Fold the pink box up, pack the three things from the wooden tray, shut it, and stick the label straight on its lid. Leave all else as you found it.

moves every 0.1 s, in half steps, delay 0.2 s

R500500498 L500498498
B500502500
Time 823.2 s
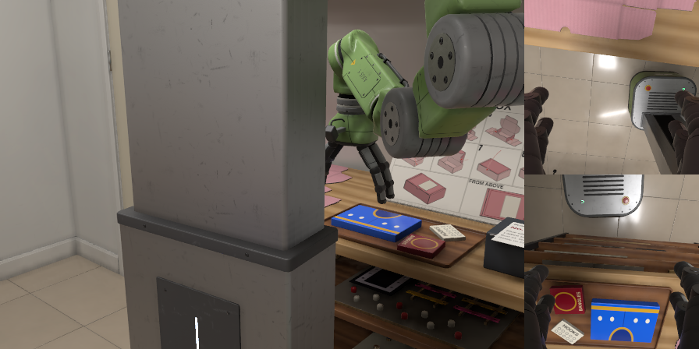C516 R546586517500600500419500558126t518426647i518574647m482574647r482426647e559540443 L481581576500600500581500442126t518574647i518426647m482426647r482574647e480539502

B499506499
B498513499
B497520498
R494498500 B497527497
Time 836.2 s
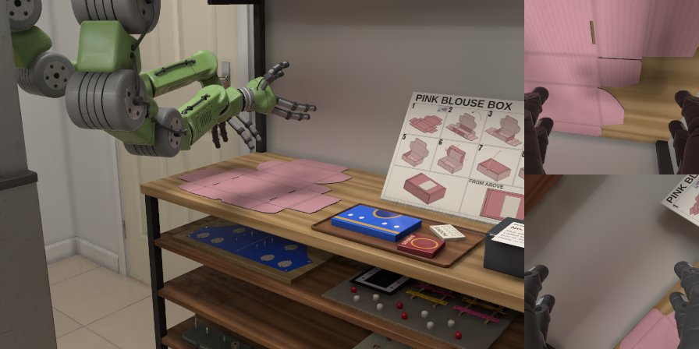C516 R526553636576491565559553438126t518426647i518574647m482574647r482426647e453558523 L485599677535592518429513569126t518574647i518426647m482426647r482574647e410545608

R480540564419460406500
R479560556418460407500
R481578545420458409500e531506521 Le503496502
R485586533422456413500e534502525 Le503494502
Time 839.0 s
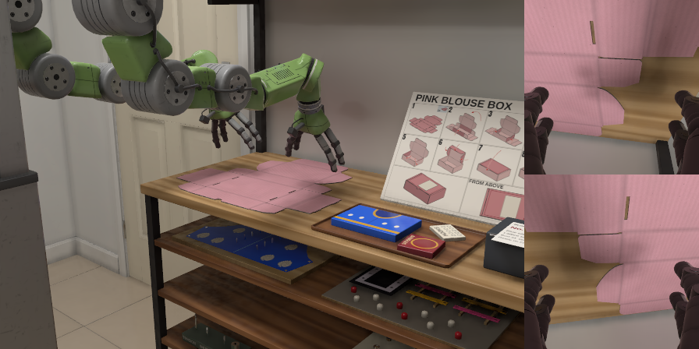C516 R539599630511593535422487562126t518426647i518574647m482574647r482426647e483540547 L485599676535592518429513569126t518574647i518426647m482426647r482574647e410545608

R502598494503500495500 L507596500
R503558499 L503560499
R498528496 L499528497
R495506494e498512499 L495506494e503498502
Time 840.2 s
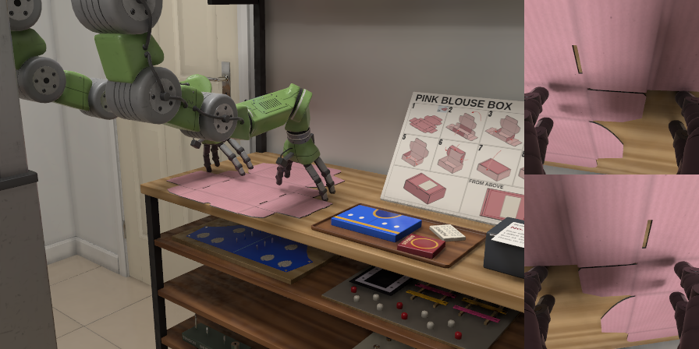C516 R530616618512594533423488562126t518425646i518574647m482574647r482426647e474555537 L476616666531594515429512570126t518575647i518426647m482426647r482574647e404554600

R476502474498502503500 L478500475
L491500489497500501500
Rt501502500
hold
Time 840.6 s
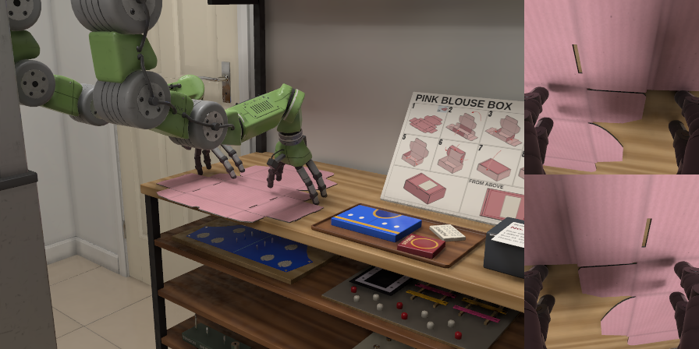C516 R525616613511595531423488563126t519426647i518574647m482574647r482426647e471557533 L472616661529595513429512569126t519574646i518426647m482426647r482574647e400556596

R496498499 L498496499t500496500i500503500m500503500r500497500
R480480501495500504500 L496476492500506500500t500491500i500509500m500509500r500491500
R461462505489500505500t500502501 L493454485504512501500t500488500i500512500m500512500r500488500
R433470510484502506500t499500500 L488460475509522504500t500490500i500511500m500511500r500489500
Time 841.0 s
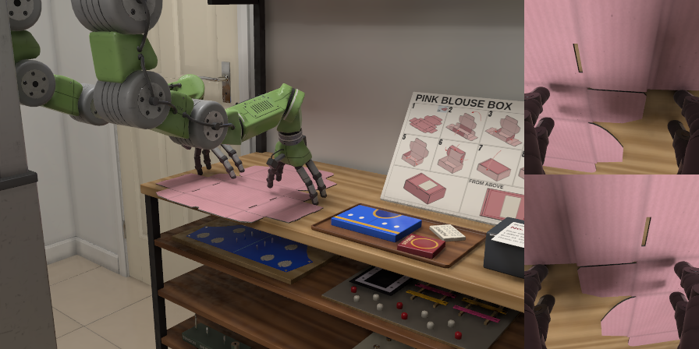C516 R524615613509595529424488563126t519427647i518574647m482574647r482426647e471556534 L472615660529595513430512570123t519569647i518430647m482430647r482570647e400556596

R407498512475502507500t499499500 L482482466512530508500t500493500i500511500m500511500r500489500
R396514514472502510500 L480496462512534508500t500495500i500511500m500511500r500489500
R399516516472502510500 L482498463512536508500t500495500i500511500m500511500r500489500
R415522514475502507500 L480498465513536509500t500494500i500511500m500511500r500489500
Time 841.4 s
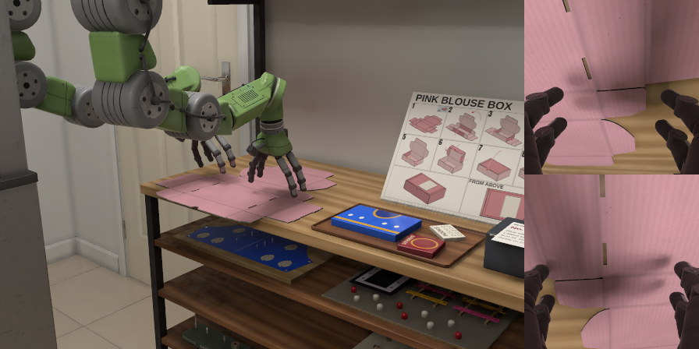C516 R507613615505599514425495566126t519426647i518574647m482574647r482426647e466552539 L469609654528595515445503583096t519557647i518445647m482445647r482555647e397557591

R434528511481500506500 L482496463513534509500t500493500i500511500m500511500r500489500
R463538504489500505500 L483498462513534509500t500492500i500511500m500511500r500489500
R487542498 L483496462513534509500t500491500i500512500m500512500r500488500
R498530496 L481498460513534509500t500491500i500511500m500511500r500489500
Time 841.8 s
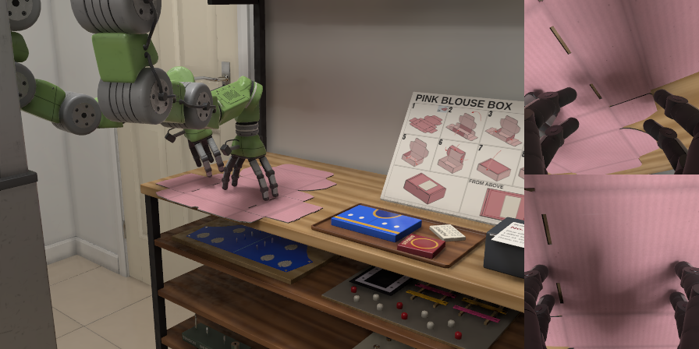C516 R493619618501600500426501567126t518426647i518574646m482574647r482426647e463549546 L465609647526595517467492594074t519549647i518459647m482459647r482541647e392560585

L482500463512534508500t500491500i500505500m500505500r500495500
L484502467512534508500t500490500i500504500m500504500r500496500
L485500468513534509500t500499499i500503499m500503499r500497499
L485500465512534511500t500491498i500517496m500517496r500483496
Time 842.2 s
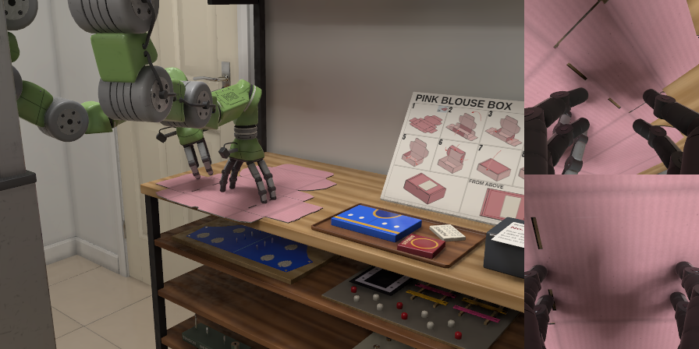C516 R493619618500600501425500567126t519425646i518574646m482574647r482425646e464549547 L461609639525595520492481598053t519537647i518468647m482468647r482532647e387562578

Rt500502501r500502501 L482498466512534511500t500497500i500501500m500501500r500499500
L483498464512534508500t500496501
Rt499503501i500499501 L483498464512534508500t500499501
Rr500503501 L485500465513536509500
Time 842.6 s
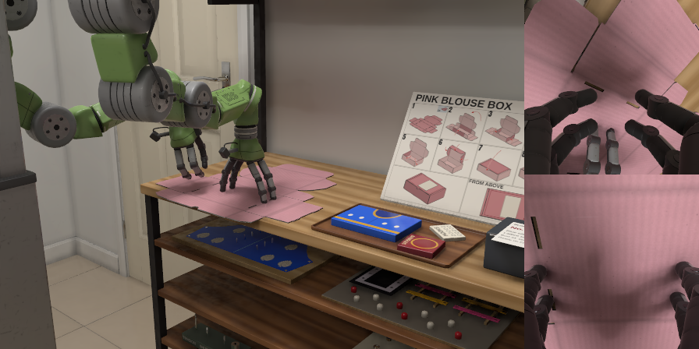C516 R493619618500600501425500567126t519425646i518574646m482574647r482425646e464549547 L457608632524594523518472594043t519532646i518473646m482473646r482527646e382564573

L484500467513536509500
Rt499504501 L482500466512534508500
L482500466512534508500
L482500466513534509500
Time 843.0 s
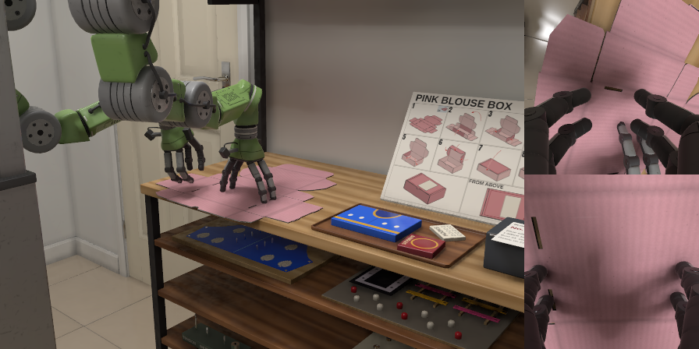C516 R493619618500600501425500567126t519425646i518575647m482574646r482425646e464549547 L453608624525593526543466584044t519531647i518470647m482470647r482530647e375566567

Rt499504502 L480504465512532508500
L469524457507522507500
Rr500503502 L462550452502510504500
Rt500505502 L472572466
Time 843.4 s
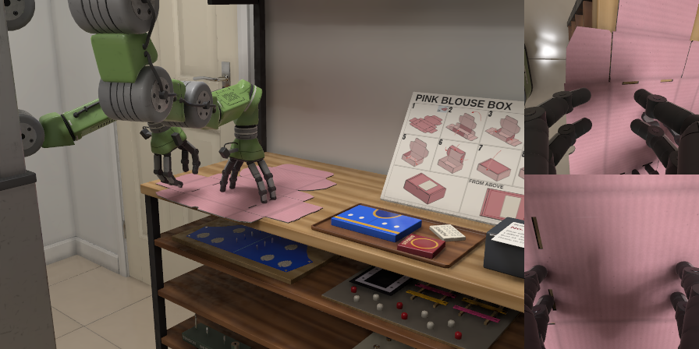C516 R493619618500600501425500567126t518425646i518575647m482574646r482425646e464549547 L448609616525593528561462569044t519531647i518470647m482470647r482530647e367566562

Ri500498500 L490578490
Rr500504501 L524550526500500500500
L545512550
L537484542
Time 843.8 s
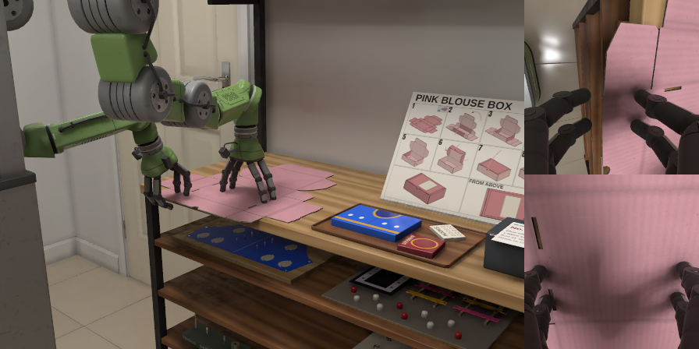C516 R493619618501600501425500567126t518425646i518575646m482574646r482425647e464549547 L446622613526592528562462568044t519530647i518470647m482470647r482529646e363569560

Ri500497502 L516462519
Rt499506503m500499501 L509448508
L510444510
L516446516i500503499m500503499
